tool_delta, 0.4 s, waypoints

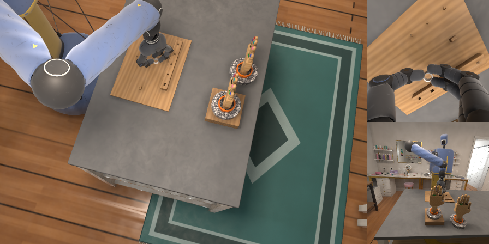R -101 1275 662, 1 100 0, 83 -1 55, 9, tips 0 -18 158, 15 7 159, -15 18 159. Base. Camera 2147, 1 96 29, 100 -1 0

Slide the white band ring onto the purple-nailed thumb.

R486616418500500515497t500502499i500500500m500497499 B500500500
